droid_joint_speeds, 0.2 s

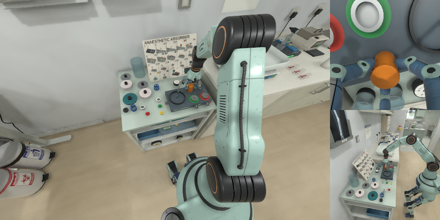R joints 19 35 88 4 48 -59, 503 -185 81, -1 0 -100, 80 60 -1, 34, tips 0 -25 146, 22 12 146, -21 13 146. Torso joints 249. Base. Head -20 59. Camera 38 186 681, 49 -18 -86, -34 -94 0

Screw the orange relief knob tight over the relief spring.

[0.01, 0.01, 0.00, 0.02, 0.00, 2.09, 0.87, 0.000, 0.005, -0.005, -0.005, -0.005, -0.010, 0.010, -0.005, -0.011, 0.000, 0.000, 0.000, 0.00, 0.00, 0.00]
